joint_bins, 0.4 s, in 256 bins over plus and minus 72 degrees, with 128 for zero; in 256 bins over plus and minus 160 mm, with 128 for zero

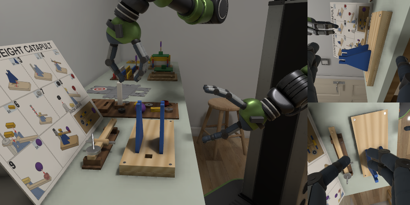R joints -14 11 92 -28 -85 -122, 554 -142 941, -7 9 -99, -69 71 11, 28, tips 0 -23 146, 12 22 147, -12 22 147. L joints -26 -23 81 42 -15 -50, 394 7 838, 76 -64 -4, -3 2 -100, 126, tips 0 75 145, 12 -74 147, -12 -74 147. Torso joints 746. Base. Camera 868 399 1069, -56 -77 -31, -81 59 0

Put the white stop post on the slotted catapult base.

147 119 138 131 132 119 57 128 128 128 128 128 128 128 128 128 128 128 128 128 128 128 255 128 128 128 128 128 128 128 128 128 128 128 128 128
